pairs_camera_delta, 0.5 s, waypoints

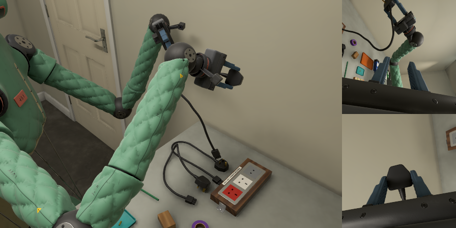R 191 -115 887, 80 17 58, -33 92 19, 49. L -11 -260 1059, 19 61 -77, -40 -67 -63, 40. Camera 1656, -1 -81 -58

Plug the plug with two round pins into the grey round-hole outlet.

R: position x=+48 y=+10 z=-5 rotation rx=-16.9 ry=-4.7 rz=+11.6 grip=-10 | L: position x=-4 y=-3 z=+4 rotation rx=+0.1 ry=+0.5 rz=-0.1
